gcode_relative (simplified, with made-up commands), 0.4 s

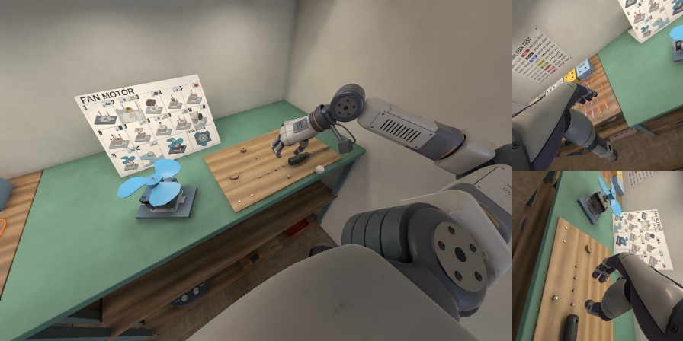R 400 -386 140, 29 -19 -94, 54 84 -1, 41, tips 15 19 124, 24 75 125, 6 75 125, -10 40 66, -21 39 60. L 380 400 286, 0 0 -100, -100 0 0, 96, tips 15 12 123, 21 -106 124, 4 -106 125, -13 -107 122, -28 -104 102. Base. Camera 114 -47 510, 55 -40 -73, -59 -81 0

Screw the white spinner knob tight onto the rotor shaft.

T1 G91 G1 X-38.2 Y-97.0 Z-34.7 A-1.6 B-4.6 C17.4 S41.5
